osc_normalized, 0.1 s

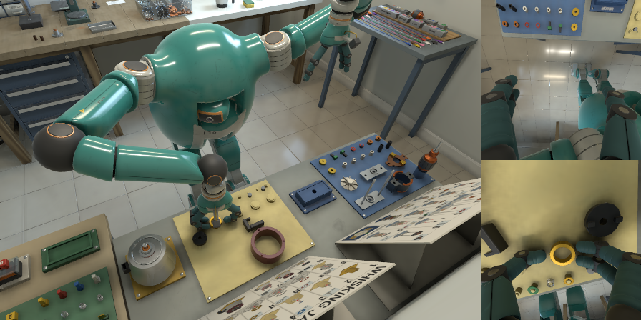R 443 -155 0, -1 0 -100, -28 -96 1, 40, tips 0 -29 129, 12 28 130, -12 28 130. L 258 314 274, 0 0 -100, 0 -100 0, 126, tips 0 75 145, 12 -74 147, -12 -74 147. Base. Camera 849 -295 709, -61 32 -72, 46 89 1

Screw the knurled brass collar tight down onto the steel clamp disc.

[0.000, 0.000, 0.000, 0.000, 0.000, 0.000, 0.44, 0.000, 0.025, 0.000, 0.000, -0.025, -0.002, 0.000, -0.028, 0.001, 0.000, 0.000, 0.000, 0.000, 0.000, 0.000, -1.00, 0.000, 0.000, 0.000, 0.000, 0.000, 0.000, 0.000, 0.000, 0.000, 0.000, 0.000, 0.000]
